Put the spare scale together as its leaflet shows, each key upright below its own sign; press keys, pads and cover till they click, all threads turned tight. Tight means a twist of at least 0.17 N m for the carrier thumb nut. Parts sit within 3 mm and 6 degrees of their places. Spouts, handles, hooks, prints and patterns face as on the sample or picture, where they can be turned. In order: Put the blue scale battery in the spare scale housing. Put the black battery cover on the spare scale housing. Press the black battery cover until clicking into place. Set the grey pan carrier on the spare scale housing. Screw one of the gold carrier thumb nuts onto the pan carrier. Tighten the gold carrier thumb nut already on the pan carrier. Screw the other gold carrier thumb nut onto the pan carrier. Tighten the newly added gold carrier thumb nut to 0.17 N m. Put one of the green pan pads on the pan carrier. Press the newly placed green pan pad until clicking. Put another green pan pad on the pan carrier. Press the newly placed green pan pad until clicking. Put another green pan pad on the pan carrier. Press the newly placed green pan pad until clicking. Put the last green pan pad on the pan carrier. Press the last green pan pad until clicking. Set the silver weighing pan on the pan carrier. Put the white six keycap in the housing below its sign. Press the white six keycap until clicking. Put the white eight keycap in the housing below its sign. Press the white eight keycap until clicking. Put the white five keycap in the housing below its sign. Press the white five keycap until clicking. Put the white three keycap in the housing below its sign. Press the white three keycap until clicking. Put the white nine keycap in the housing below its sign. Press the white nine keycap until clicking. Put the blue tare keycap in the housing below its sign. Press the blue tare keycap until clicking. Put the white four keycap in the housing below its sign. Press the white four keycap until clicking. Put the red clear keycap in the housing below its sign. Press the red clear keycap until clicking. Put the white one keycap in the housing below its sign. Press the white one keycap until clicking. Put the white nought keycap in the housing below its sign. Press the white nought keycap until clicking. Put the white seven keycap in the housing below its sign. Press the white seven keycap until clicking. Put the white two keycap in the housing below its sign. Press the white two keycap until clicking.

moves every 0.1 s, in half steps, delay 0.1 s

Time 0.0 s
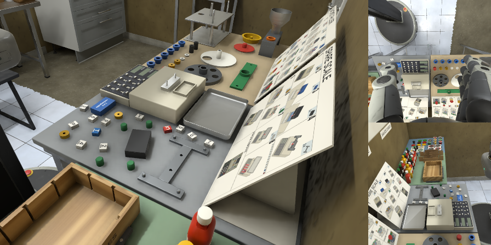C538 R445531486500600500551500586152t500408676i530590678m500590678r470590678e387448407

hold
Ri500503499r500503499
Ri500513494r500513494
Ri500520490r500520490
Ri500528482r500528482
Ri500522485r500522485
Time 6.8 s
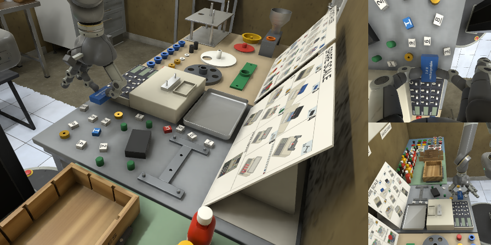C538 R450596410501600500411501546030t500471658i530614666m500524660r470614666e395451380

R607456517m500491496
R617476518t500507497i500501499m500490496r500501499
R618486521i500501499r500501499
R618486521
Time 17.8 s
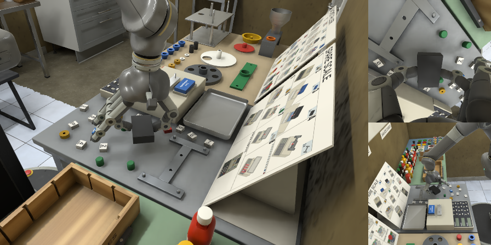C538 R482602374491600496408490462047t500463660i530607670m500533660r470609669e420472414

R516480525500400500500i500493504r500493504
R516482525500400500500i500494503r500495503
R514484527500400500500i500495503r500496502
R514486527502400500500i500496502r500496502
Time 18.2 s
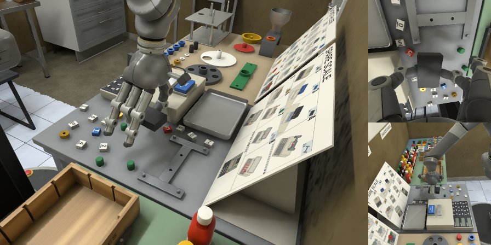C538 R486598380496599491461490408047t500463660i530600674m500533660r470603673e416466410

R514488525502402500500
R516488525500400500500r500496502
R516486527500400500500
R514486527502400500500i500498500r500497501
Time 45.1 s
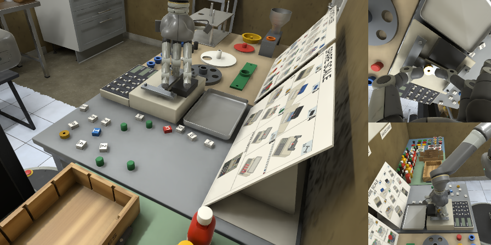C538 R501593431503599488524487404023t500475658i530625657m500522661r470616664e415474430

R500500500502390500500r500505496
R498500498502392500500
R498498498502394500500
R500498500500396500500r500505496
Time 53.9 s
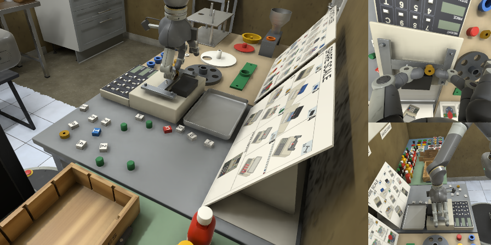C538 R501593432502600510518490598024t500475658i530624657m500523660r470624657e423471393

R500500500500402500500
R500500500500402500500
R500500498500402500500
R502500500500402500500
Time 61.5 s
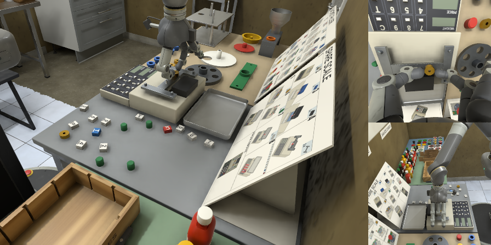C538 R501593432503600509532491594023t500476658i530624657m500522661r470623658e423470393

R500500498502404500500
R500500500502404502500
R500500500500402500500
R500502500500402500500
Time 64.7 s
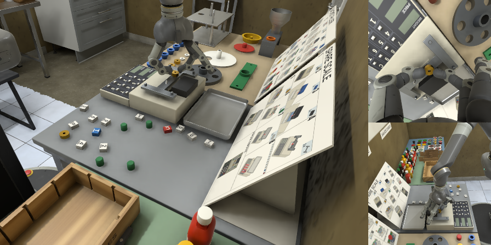C538 R502593432510600501599490508016t500479658i530610668m500518660r470611668e419467404

R498500498498600500500
R498500500498602502500
R500500500500604500500
R500500500500608500500
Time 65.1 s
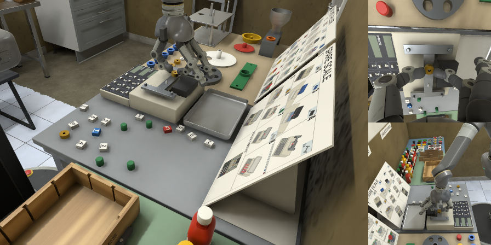C538 R502593431507600494576491436016t500479658i530610668m500518660r470611668e417469415

R500500500498610500500
R500500500498608500500
R500500500500608500500
R500500500500610500500
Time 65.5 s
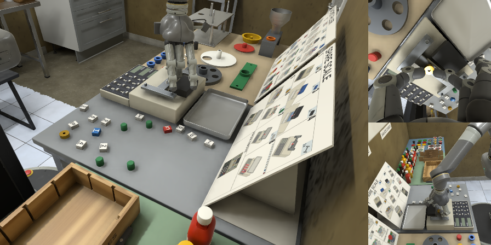C538 R501593431500600491502491400016t500478658i530610668m500517660r470611668e418474424

R500500500498610500500
R500500500498610500500
R500500498498610500500
R500500498500610500500
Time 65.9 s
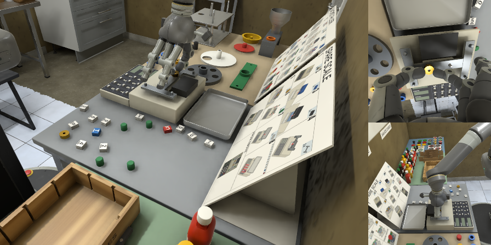C538 R501593432492599493426490433016t500478658i530610668m500517660r470611668e419479430

R500500498500610498500m500497499
R500500498498610500500t500501500m500499500
R500500498500606500500t500499500m500501500
R500500498500572500500t500498500m500502500
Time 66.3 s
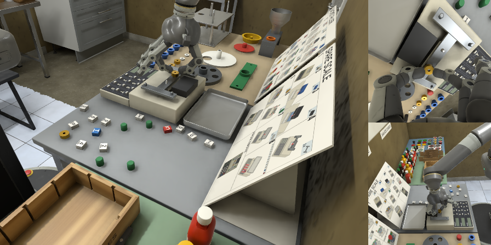C538 R501593432490600501401490511016t500478658i530610668m500518661r470611668e419482435

R498500500500528500500t500496500m500503500
Rt500498500i500502499m500504500r500502499
Ri500508495r500507495
R500498498500494500500i500511492r500510492
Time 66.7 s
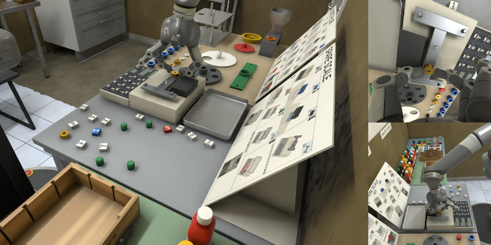C538 R501593432491600502403490523022t500476658i530613666m500521661r470614666e418482436

R500498498500460500500i500510492r500506495
R500500500500414500500i500507494m500500499r500505496
R500500500500390500500i500505496r500505496
R498500500500386498500r500505496
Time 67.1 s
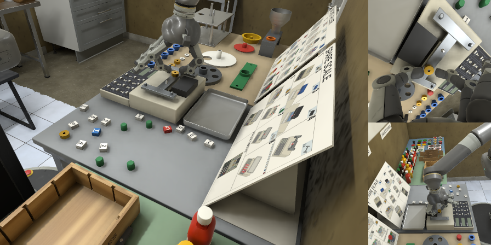C538 R501593431491600497405490469023t500476658i530623658m500522660r470619662e419480433

R498500500502386498500r500505495
R498500500500386500500
R500500500500386500500r500504496
R500500500502388500500
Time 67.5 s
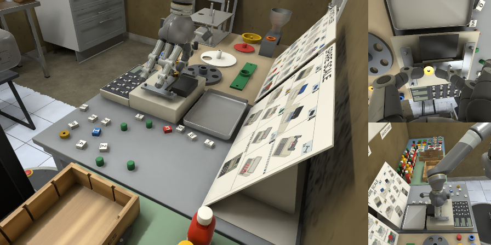C538 R501593432497600492464491407023t500476658i530625657m500522660r470620661e418476427

R500498498502388500500r500505496
R498500498502388500500r500505496
R500500500502388500500
R500500500502392500500r500501499
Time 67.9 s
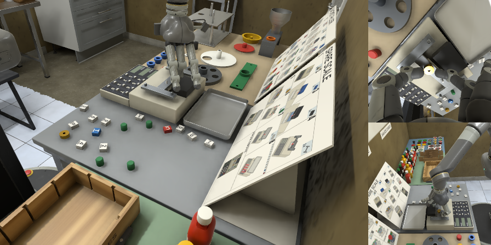C538 R501593431503600493548492413023t500476658i530625657m500522660r470624657e418471418

R500500500502394500500r500501499
R500498500502396500500
R500498498500398502500
R498500498500398502500
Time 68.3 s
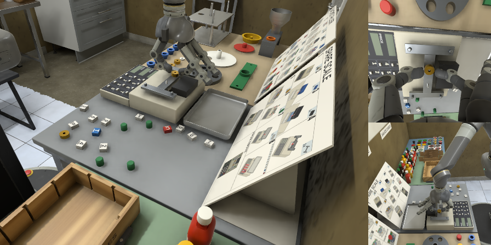C538 R502593431506600498596493475023t500476658i530625657m500522660r470623658e419469409

R500502500502398502500
R500500500502400502500
R500500500500400500500
R500500500500402500500
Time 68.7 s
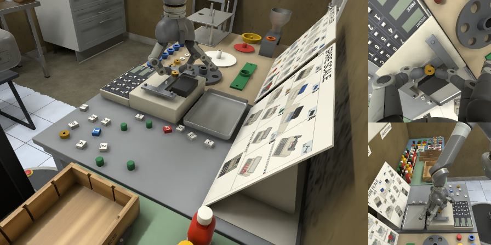C538 R502593432505600503586494550023t500476658i530625657m500522660r470623658e422469399

R500500500500402502500
R500500500500402502500
R500500500500402502500
R498500500500400500500
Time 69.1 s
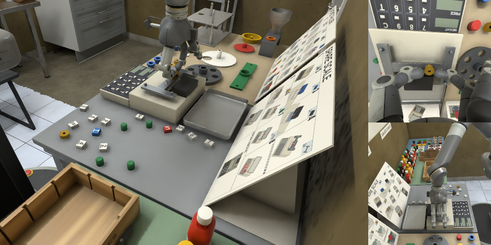C538 R501593432501600505528495596023t500476658i530625657m500522660r470623658e425472392

R500500500500398500500
R500500498500398500500t500505500m500495500
R500500500500398500500
R498502500498404500500t500505500
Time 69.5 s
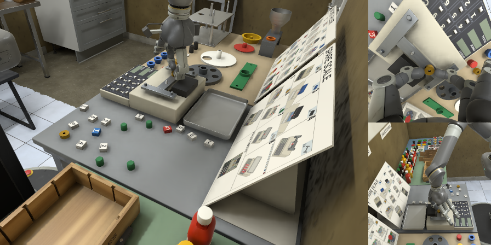C538 R501593432498600504451495587018t500478658i530625657m500519660r470623658e428476386

R500500500498442500500t500499500m500499500
R500500502500482500500t500500499i500499501m500497499r500499500
Ri500496503r500497502
Rt500502499i500494505m500497499r500496503
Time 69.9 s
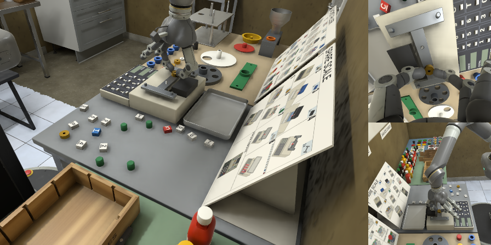C538 R501593432497600503430496571016t500478658i530623658m500517660r470620661e429477385

Rt500503499m500495498r500499501
Rt500504498i500494505m500494497
R500500500500504502500t500505498i500495504m500493497
R500502500500520502500m500492497
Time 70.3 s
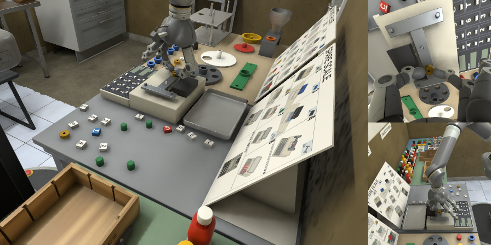C538 R501593432497600503431496572016t500478658i530616664m500517660r470618663e429477385

R498502500500540500500t500506498m500491496
R498502500500548498500t500506497i500498501
R498502500500550500500t500507497m500490495r500499500
R500502500500550500500i500498501m500489495
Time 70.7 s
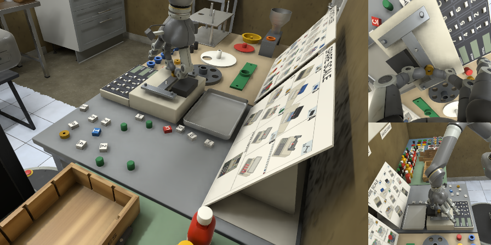C538 R501593432498600504459496591016t500479658i530613666m500517660r470618663e428476387

R498502500500550500500t500508496i500498502m500488494r500499501
R498502500500550500500
R498502500500550500500i500497502m500486493r500503498
R498502500500550500500t500509496i500499500
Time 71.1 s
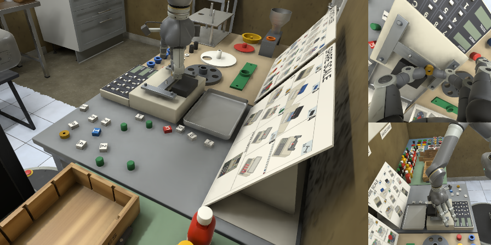C538 R501593432500600504496496600016t500479658i530612668m500517660r470616665e426474389

R498502500500550500500m500485492
R498502498500550500500t500510495i500498501m500484491r500499500
R498502500500550500500
R498502500500550500500t500510494i500496503m500482490r500498501
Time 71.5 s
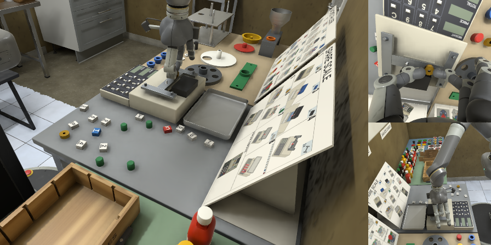C538 R502593432502600504534496594015t500479658i530610668m500518660r470614665e425472393

R498502500500550500500t500511494i500496502r500494504
R498502500500550500500i500497502m500481489r500492505
R498502500500548500500
R498502500500536500500t500512493i500498501m500480488r500494503
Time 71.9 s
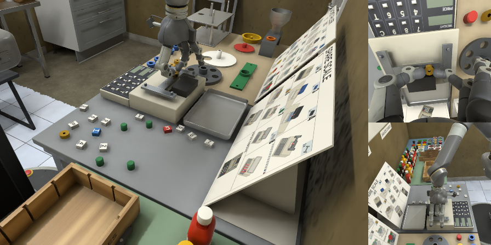C538 R502593432503600503566496575015t500479658i530606671m500518660r470608670e423471396

R498502500500524500500t500513493i500497501m500479488r500496503
R498502498500518500500
R498502500500516500500t500514493i500498501m500478487r500497502
R498502500500518500500t500514492i500498501m500477486
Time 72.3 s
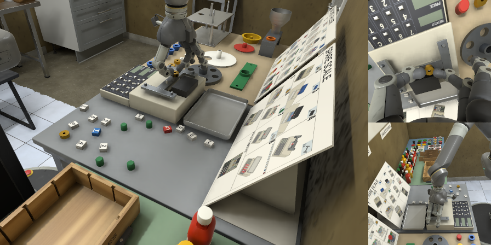C538 R502593432504600503577495564015t500479658i530603672m500518660r470604672e423470398

R498502500500518500500
R498502500500516500500t500515492i500497502m500475485r500498501
R498502500500518500500t500515491m500475484r500497501
R498502500500518500500
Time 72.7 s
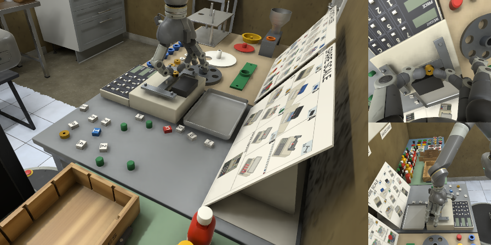C538 R502593432504600502584495554015t500479658i530600674m500518660r470601673e422470399

R500502500500518500500t500516491i500497501m500473483r500497501
R500502500500518500500
R500500500500500500500t500517490i500497501m500472482r500498501
R500500500500492500500i500498501m500472481r500497501
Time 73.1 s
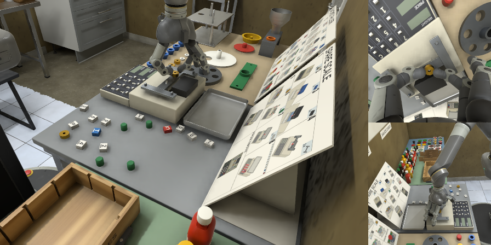C538 R502593432504600502588496547015t500479658i530597675m500518661r470598674e422470400

hold
hold
hold
R500500500500510500500
R500500498500518500500
